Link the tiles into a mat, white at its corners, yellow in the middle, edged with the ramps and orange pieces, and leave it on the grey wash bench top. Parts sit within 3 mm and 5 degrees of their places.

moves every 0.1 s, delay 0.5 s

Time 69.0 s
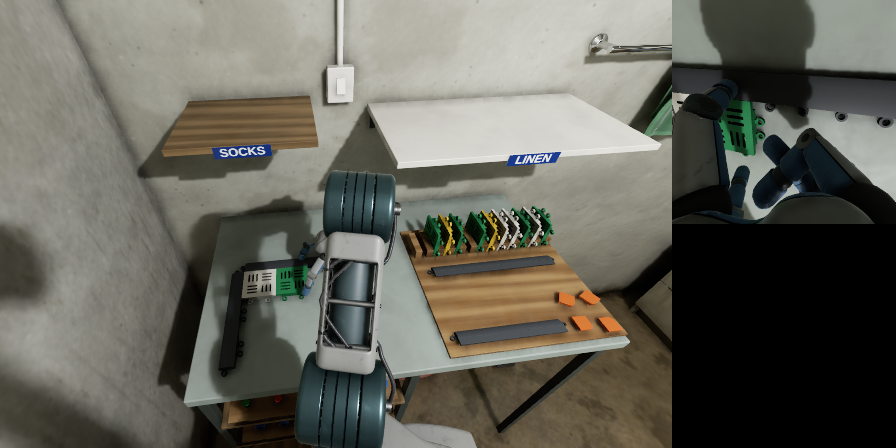C543 R491670389477597495579515441052t500413658i477500596m500484625r413500658e505567333

R534484500502500480500
R535484500502500479500
R535484501502499479500
R536485500502499478500e486503499
R536485500503500478500
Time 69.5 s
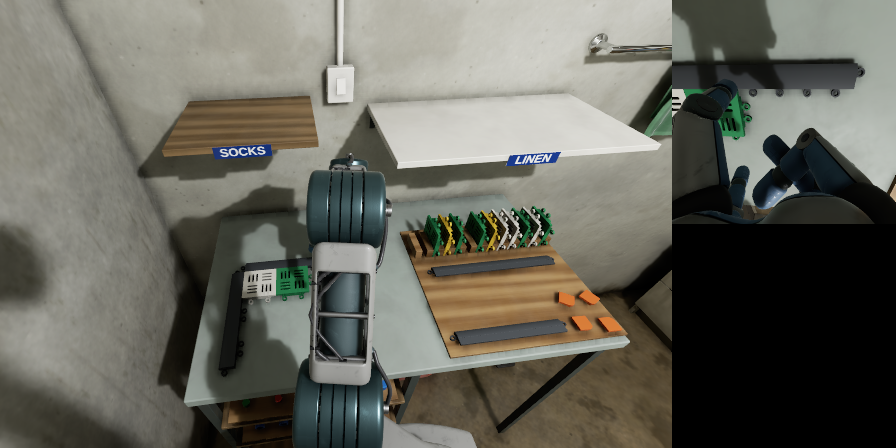C543 R501658387500600498578499438052t500413658i477500596m500484625r413500658e499561324

R535485499503500478500
R536485500502500478500
R537485500502500479500
R537486501502499479500
R537486500502499478500
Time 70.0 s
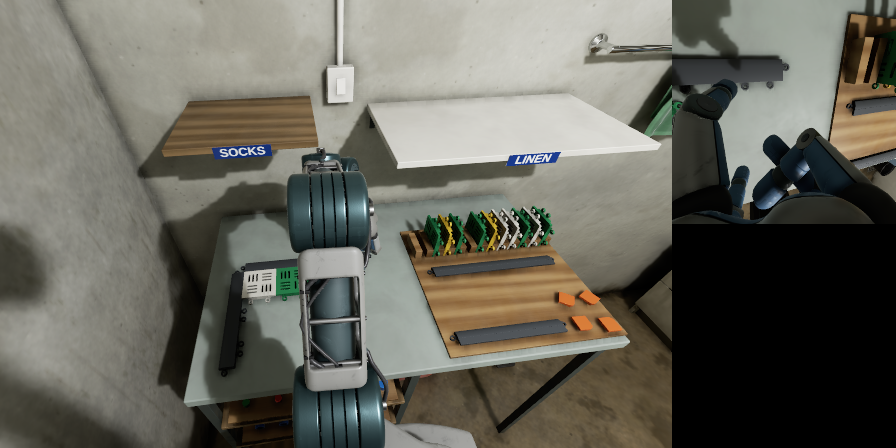C543 R521650388535594503574475437052t500413658i477500596m500484625r413500658e494561323

R537486500502500478500
R536486501502500479500
R537486501503500479500
R536487504503500479500
R533488509502499481500
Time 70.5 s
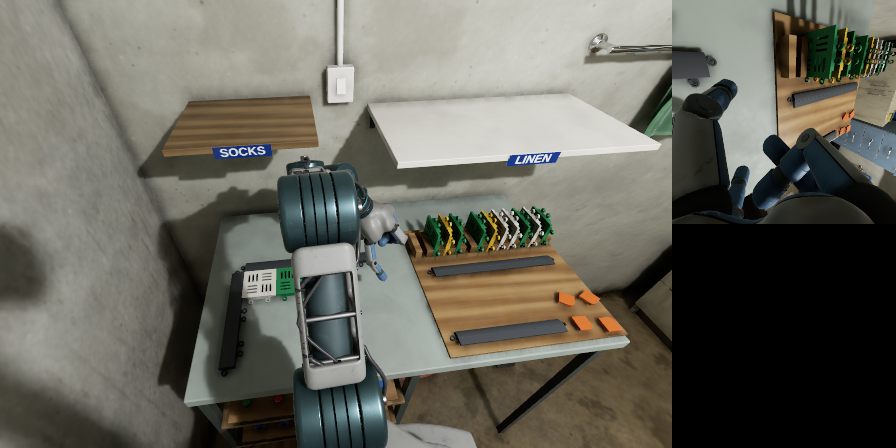C543 R540642388565575507561453436052t500413658i477500596m500484625r413500658e491563326

R529491519501499484500
R525493528502500487500
R518497540501500490500
R512500548501499494500
R508502547501499497500
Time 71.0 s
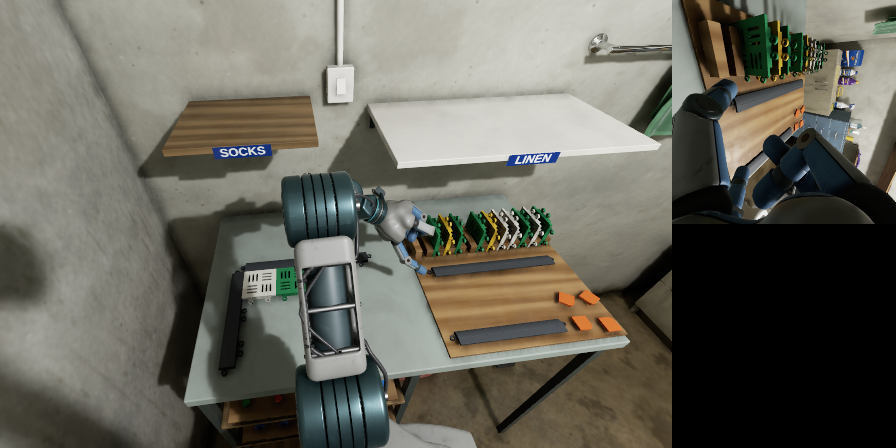C543 R559634389587548509541438434052t500413658i477500596m500484625r413500658e492568333

R505502539
R502502528
R500502519
R500501510
R500500504
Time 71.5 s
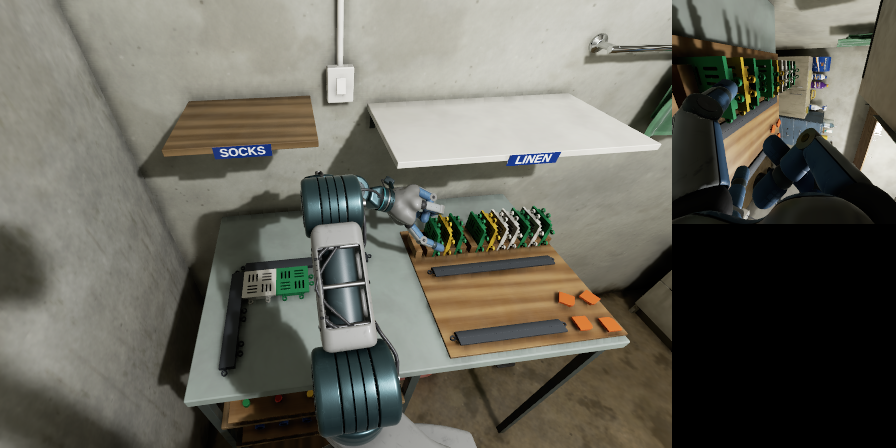C543 R568632409593535510532433432052t500413658i477500596m500484625r413500658e496581351

hold
hold
hold
R502505500
R504510500
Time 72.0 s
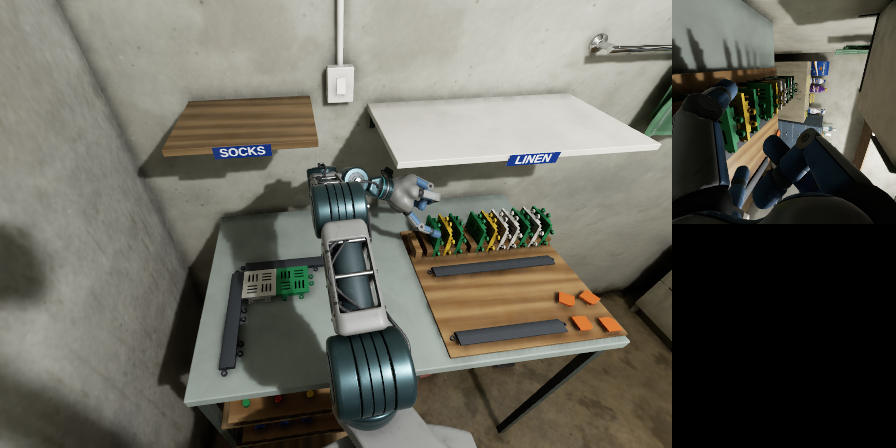C543 R568633418593534510532434432052t500413658i477500596m500484625r413500658e498589357

R506516501
R507518501
R507516500
R505511500
R502505500
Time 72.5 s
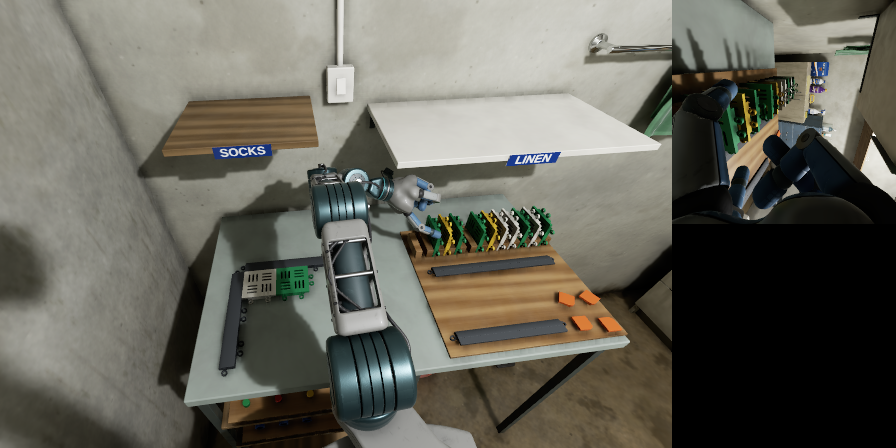C543 R569635418593534511532434432052t500413658i477500596m500484625r413500658e499589358

hold
hold
Rt500508500r502500499
Rr515500503
Rt500509500r515500504
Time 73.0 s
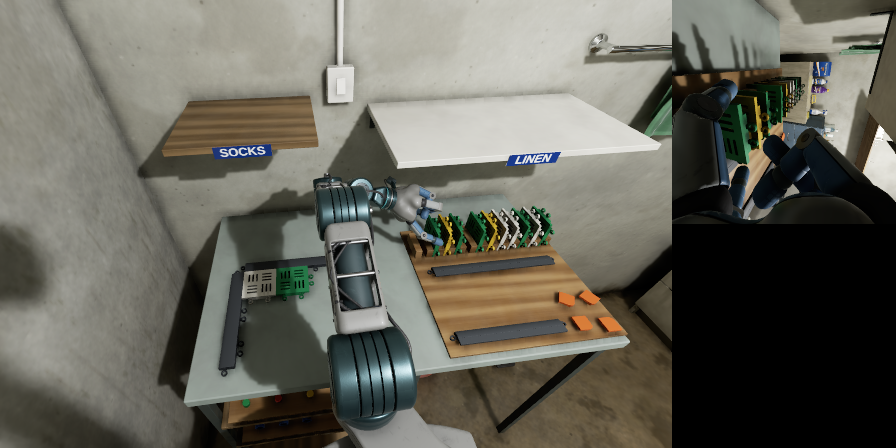C543 R572641419593534511532434432052t500413658i477500596m500484625r413500658e500592359

Rt500508499r515500503
Rr511500501
Rt500506499r510500500
Rt500508500r513500501
Rt500511501r515500501
Rt500513501r515500501
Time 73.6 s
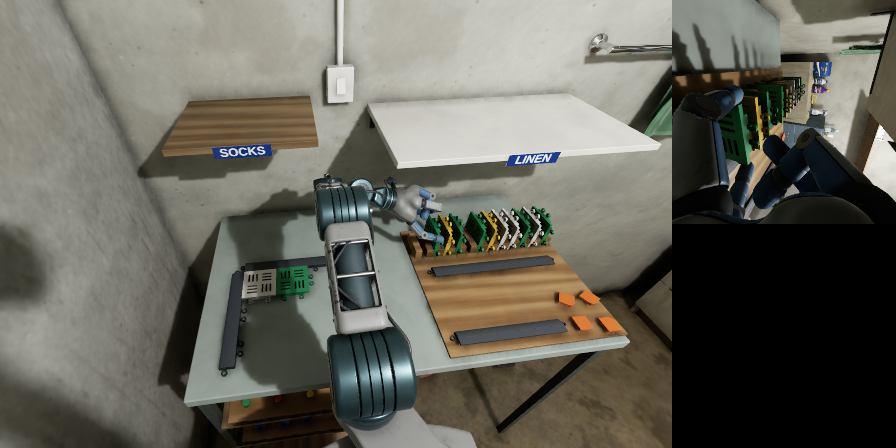C543 R572641419593534511532434432041t500423658i477500596m500484625r426500661e500592359

Rt500514502
Rt500516503
hold
hold
R500492500
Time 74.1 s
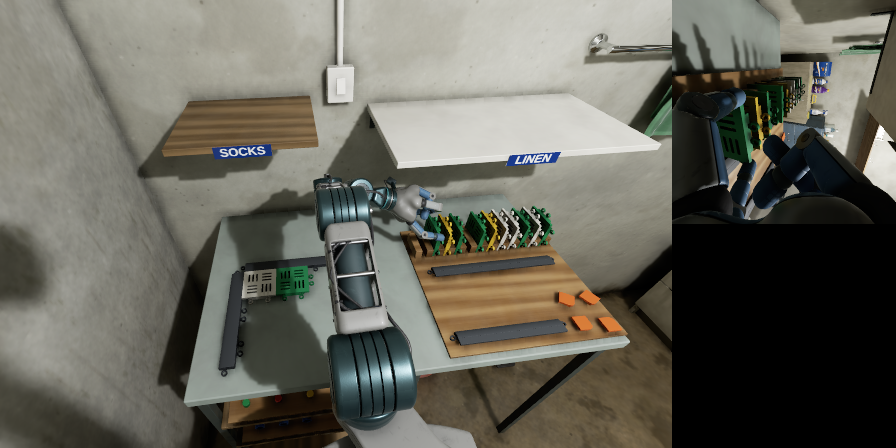C543 R572641419593534511532434432039t500426657i477500596m500484625r428500661e500592359

R500484499
R501479497500501500500
R501479494
R502485487
R503492476
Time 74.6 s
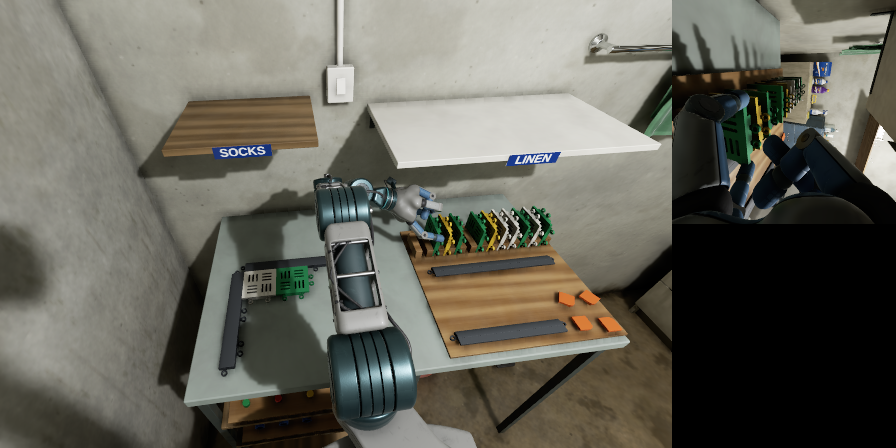C543 R572640419593534511532434432035t500430659i477500596m500484625r425500660e500592359

R505496464
R506497455
R506498449
R505498447e495476463
R499500454499501503500
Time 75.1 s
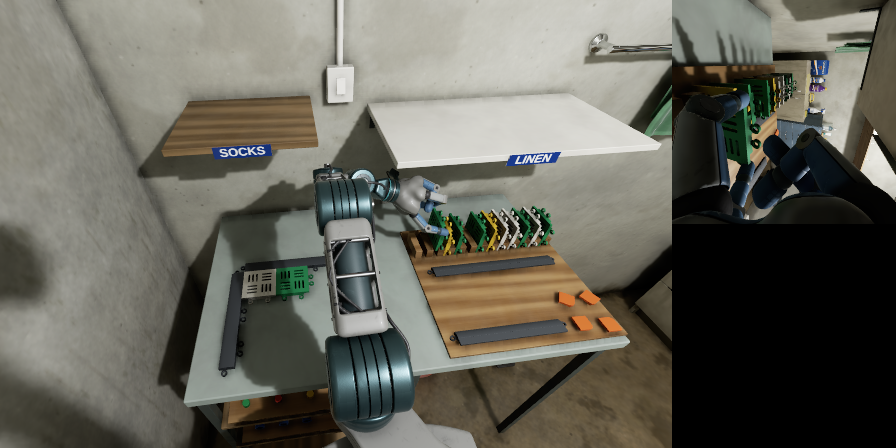C543 R573632413593534510531434432035t500430659i477500596m500484625r425500660e500583354

R490501462498501505500
R479504473498501509500
R469507481498501513500
R459508485498501517500
R453510487497501519500
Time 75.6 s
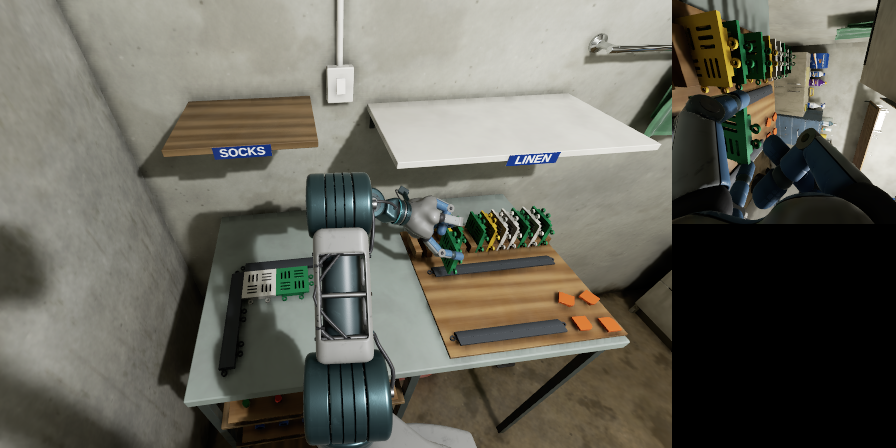C543 R575631389593535510532434432035t500430659i477500596m500484625r425500660e498570336

R450511488497500520500
R449512489497500521500
R449512488497501521500
R449513489497501521500
R449513489497500521500
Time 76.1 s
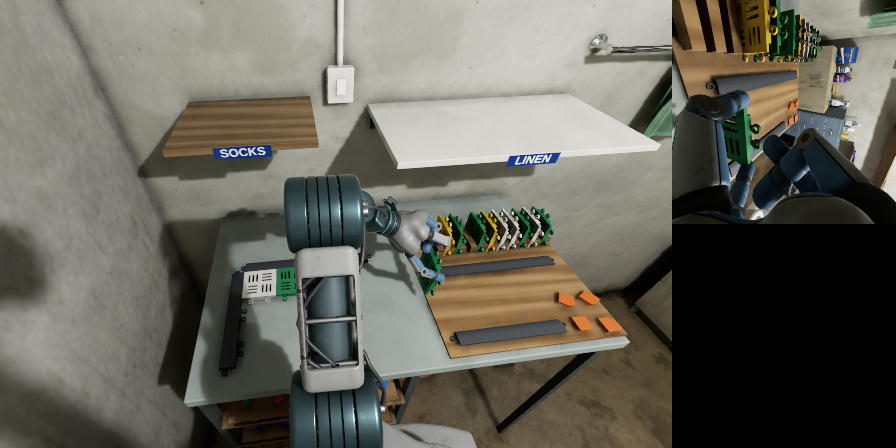C543 R557636378582556508547441434035t500430659i477500596m500484625r425500660e492561322

R449514488497500521500
R450514488497501521500
R449515488497501521500
R450515489498500522500
R449516488497500522500
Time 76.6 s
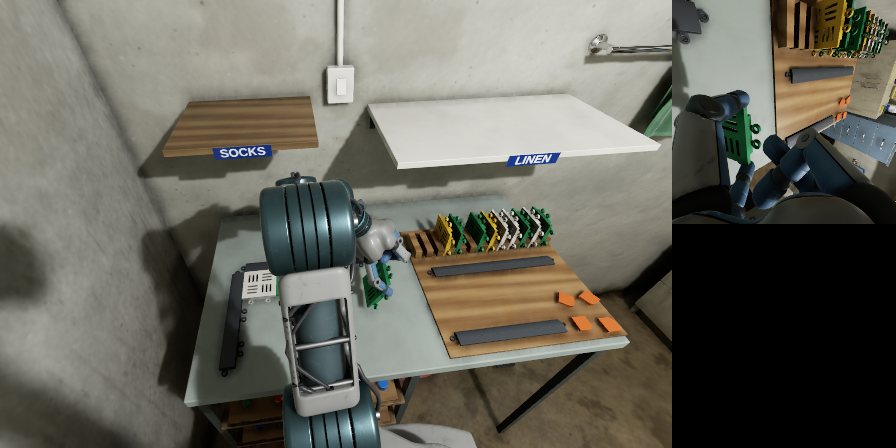C543 R530643371557582505565458437034t500430659i477500596m500484625r425500660e489556310

R449516488497500522500
R449517489497500521500
R450519491498500520500
R452521495498501519500
R459523500498500515500
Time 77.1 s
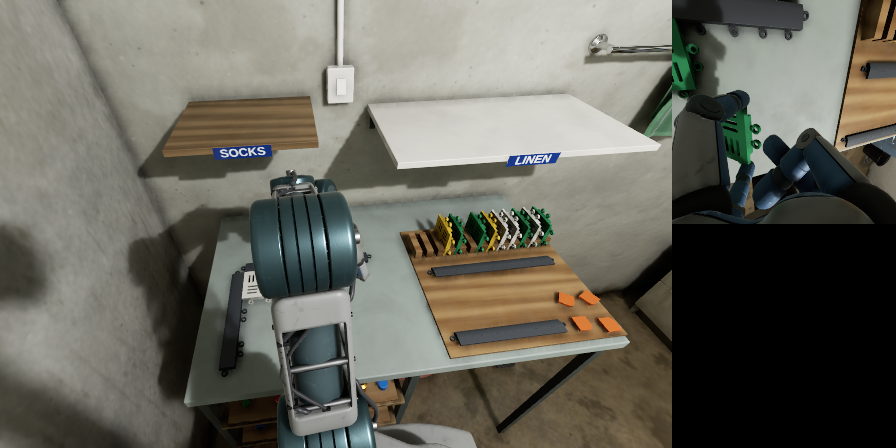C543 R503651365525597501576481438034t500430659i477500596m500484625r425500660e490554302

R468522505499500510500
R478518507500500506500
R487513507
R494507504500500502500
hold
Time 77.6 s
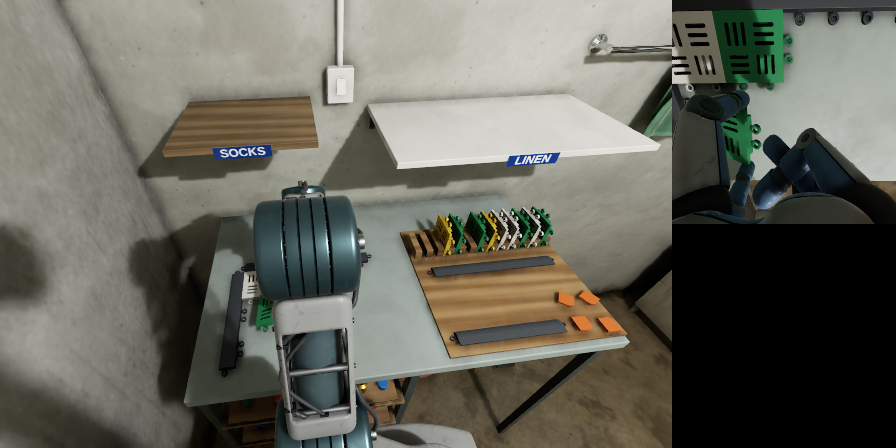C543 R478662360494600496578502438034t500430659i477500596m500484625r425500660e490555304

hold
hold
hold
R500502501500499502500
R500504501500499504500
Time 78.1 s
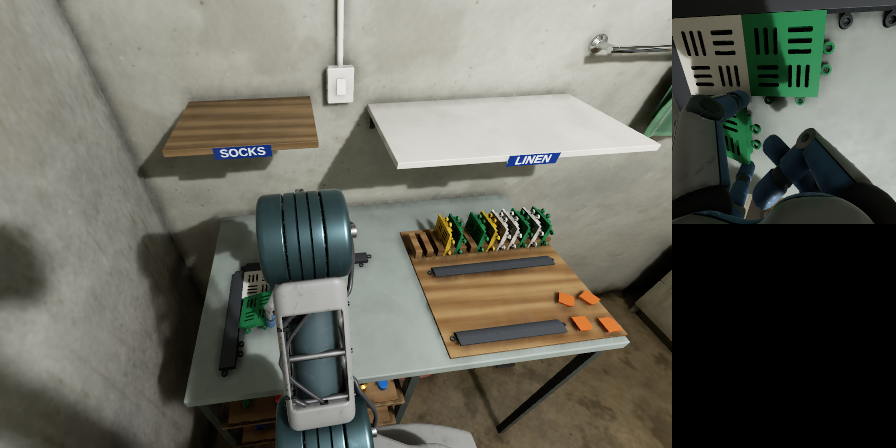C543 R471667362489599496578506438034t500430659i477500596m500484625r425500660e489558310

R501507501500498507500
R501508501500497508500
R501508501500497508500e508507507
R501507502500498507500e508505507
R500507500500498505500e506504507
R500507501500499503500
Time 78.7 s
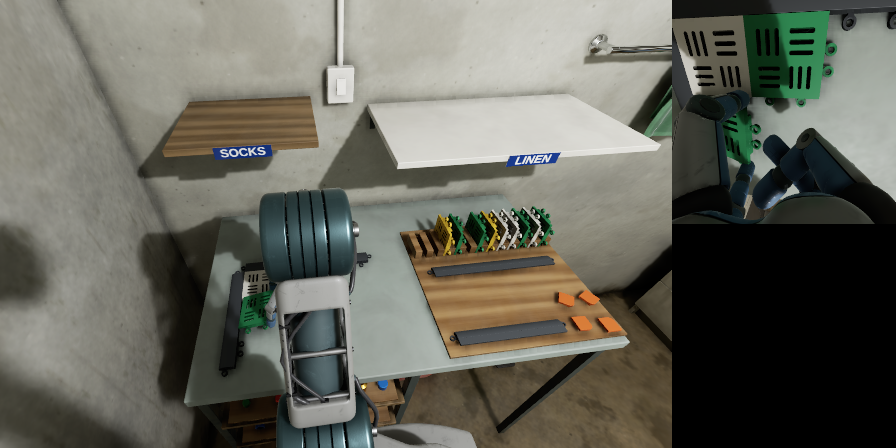C543 R471669363485599496578509439034t500430659i477500596m500484625r425500660e491558312

R499505501
R499501502501500499500
R499500503
R498499502500500498500
R499499501500500497500
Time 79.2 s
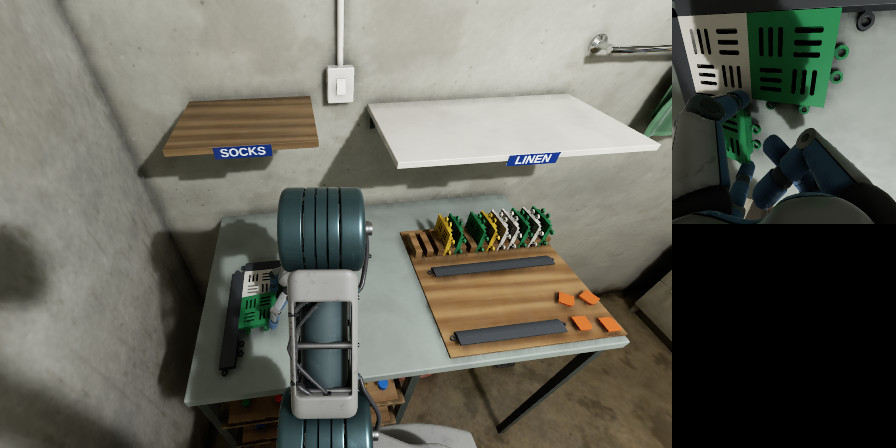C543 R471673363474597495580518442034t500430659i477500596m500484625r425500660e494561315

R499498500500500497500
hold
hold
hold
Rt500492501r498500501
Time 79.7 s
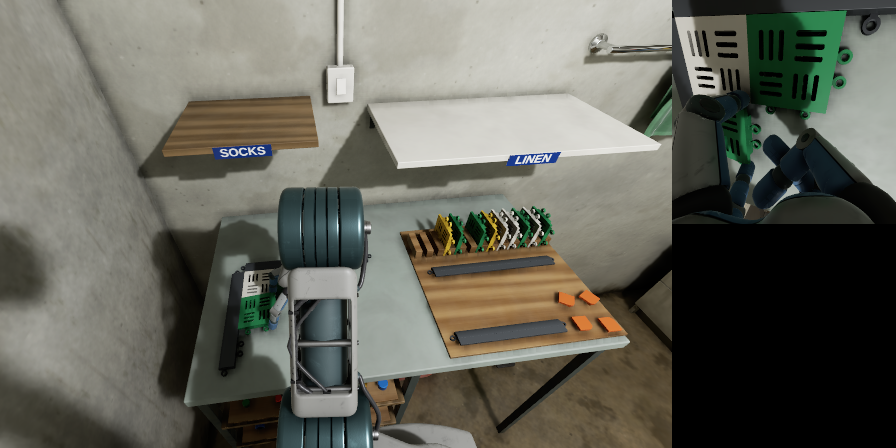C543 R470673364476597495580517442034t500430659i477500596m500484625r425500660e493561316

Rt500493501r499500501
Rt500493501
Rt500492500r499500501
Rt500492499r498500500
Rt500496499r496500500
